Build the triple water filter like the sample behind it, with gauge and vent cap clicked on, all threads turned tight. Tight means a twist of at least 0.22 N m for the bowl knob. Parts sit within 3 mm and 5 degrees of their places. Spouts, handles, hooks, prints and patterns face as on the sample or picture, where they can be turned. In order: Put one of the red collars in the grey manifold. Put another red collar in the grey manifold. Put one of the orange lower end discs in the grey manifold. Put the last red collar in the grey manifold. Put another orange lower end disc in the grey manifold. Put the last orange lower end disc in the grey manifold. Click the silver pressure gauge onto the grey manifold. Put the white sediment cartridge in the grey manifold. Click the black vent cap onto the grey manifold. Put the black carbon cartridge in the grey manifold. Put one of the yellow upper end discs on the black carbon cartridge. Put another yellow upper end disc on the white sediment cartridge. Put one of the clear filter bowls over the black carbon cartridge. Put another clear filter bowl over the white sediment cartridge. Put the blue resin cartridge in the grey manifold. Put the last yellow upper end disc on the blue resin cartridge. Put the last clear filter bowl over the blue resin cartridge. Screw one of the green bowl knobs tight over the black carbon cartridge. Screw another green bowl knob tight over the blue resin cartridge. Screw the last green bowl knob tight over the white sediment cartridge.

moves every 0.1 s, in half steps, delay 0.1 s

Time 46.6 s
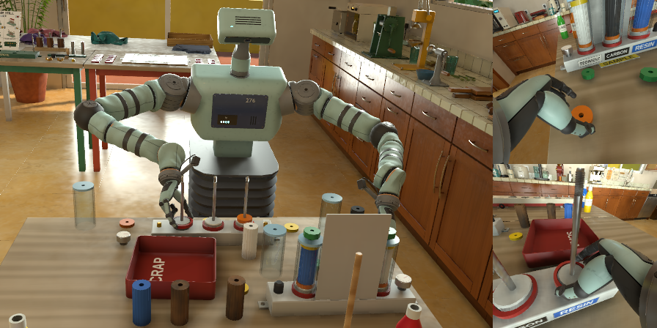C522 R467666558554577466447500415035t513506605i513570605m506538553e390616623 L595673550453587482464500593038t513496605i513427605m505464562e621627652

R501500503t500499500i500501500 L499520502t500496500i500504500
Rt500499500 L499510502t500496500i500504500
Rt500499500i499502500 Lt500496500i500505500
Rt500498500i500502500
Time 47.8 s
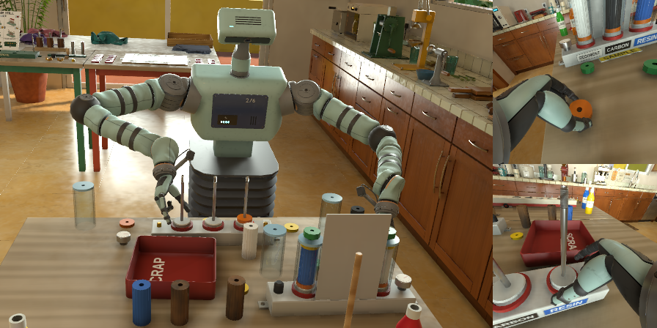C522 R460661561555579473456500410045t513500605i513578606m506536562e381606632 L595677549453587482464500593024t513486605i513437606m505464562e620628652

R406494540505468510500t500503500i500496500 L490444503t502479495i503520494
R407504538505468510500t500505500i500494500m500500499 L473422505t501487498i501512497m500500497
R409514537503468510500t500501500i500499500m499500500 L452412508t501491499i500509498m500500497
R420528532501470509500t500503500i500496500 L433416509t502489498i500511498
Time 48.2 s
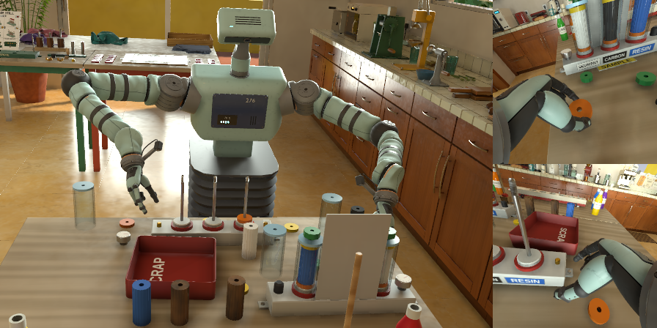C522 R439661570554584489479500402037t513505605i513573605m506536562e373594649 L591664550453587482464500593022t513485604i513438605m505464558e622621652

R433538526501474509500t500499500i500501500 L424424510t502487497i501514497m500500497
R460540515500482506500 L415434511t502484497i502516496
R486534508500488504500 L410440513t501482496i502518495m500500498
R499520504 L410444513t502479495i503521494m500500498
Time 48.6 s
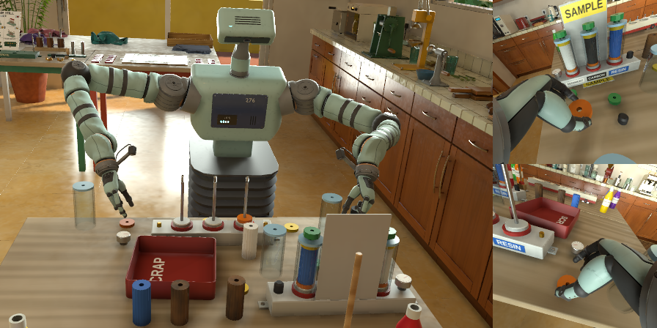C522 R427669574551586498496500400037t513505605i513573606m505536562e372593652 L573648552454587482464500593022t513485604i513438605m505464555e619616647

L407448514t502477494i503523493m500499498
L403452515
L401454514m500499499
L401458514
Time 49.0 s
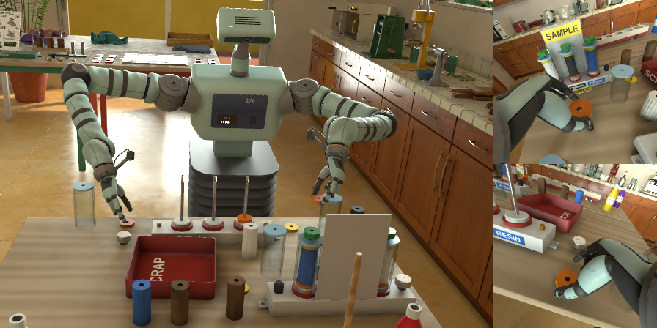C522 R426671574550587499497500400037t513505605i513573605m505536562e372593651 L551637554453587482464500593022t513485604i514438605m505463553e612612638

L403462515e447476453
L401464514
L401466514
L398468515
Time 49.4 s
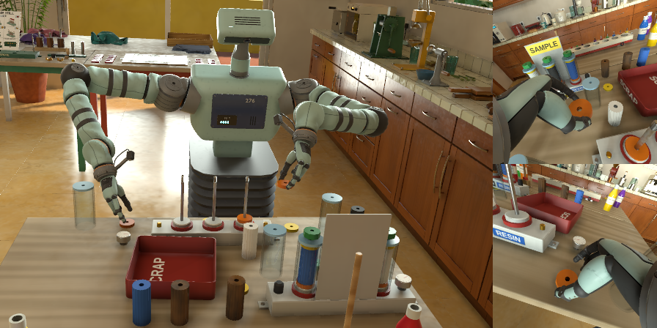C522 R426671574550587499497500400037t513505605i513573605m505536562e372593651 L526629557453587482464500593022t513485604i514438605m505462553e599606627

L398470515
L398476515
L398480515
L403490515
